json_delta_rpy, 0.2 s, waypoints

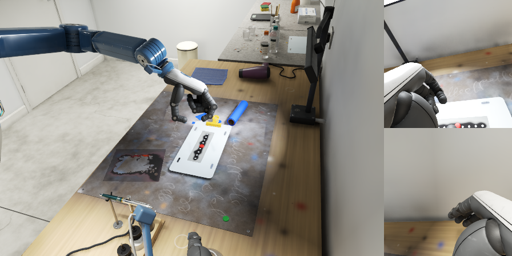R 573 -542 166, 54 59 -61, 69 -72 -9, 136, tips 21 -15 175, 30 148 177, 6 149 178, -18 150 173, -40 147 146. L 737 -40 111, -11 -32 -94, -90 43 -4, 28, tips 23 -32 155, 24 -101 157, 9 -62 105, -14 -57 94, -31 -57 83. Camera 391 -801 687, 33 74 -58, 90 -44 -6

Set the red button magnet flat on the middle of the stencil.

{"right": {"position": {"x": 0.4, "y": -0.1, "z": -0.2}, "rotation": {"roll": -0.1, "pitch": 0.0, "yaw": 0.0}}, "left": {"position": {"x": -5.3, "y": 2.1, "z": 9.1}, "rotation": {"roll": 0.4, "pitch": 0.6, "yaw": 1.4}, "thumb": {"thumb_x": 0.2, "thumb_y": -0.9, "thumb_z": -0.6}, "index": {"index_x": 0.0, "index_y": -0.1, "index_z": 0.0}, "middle": {"middle_x": 0.0, "middle_y": 0.0, "middle_z": 0.6}, "ring": {"ring_x": 0.0, "ring_y": 0.0, "ring_z": 0.1}, "little": {"little_x": 0.1, "little_y": 0.4, "little_z": 0.5}}}
